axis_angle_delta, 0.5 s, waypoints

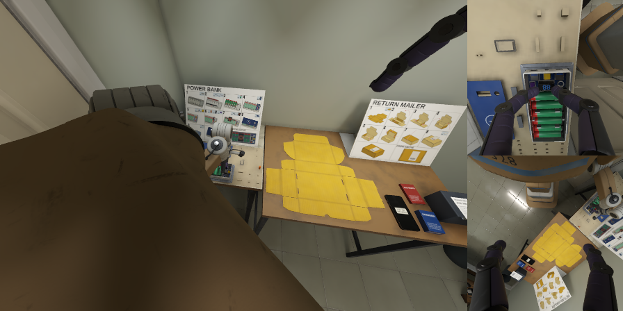R 278 58 600, 0 0 -100, 0 100 0, 126, tips 0 -74 146, 0 74 147. L 223 446 48, 0 0 -100, -62 -79 0, 20, tips 0 19 146, 0 -17 147. Base. Head 60 52. Camera 51 68 684, 30 53 -79, 87 -50 0

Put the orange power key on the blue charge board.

right position: 0.0 0.0 0.0; rotation: -0.96 0.24 0.12 0.1; index: 0.0 0.0 0.0
left position: 0.0 -0.1 0.2; gripper: 2.2; thumb: 0.0 0.0 0.0; index: 0.0 -0.1 0.0
base: 0.0 0.0 0.0
head: -0.1 -0.4
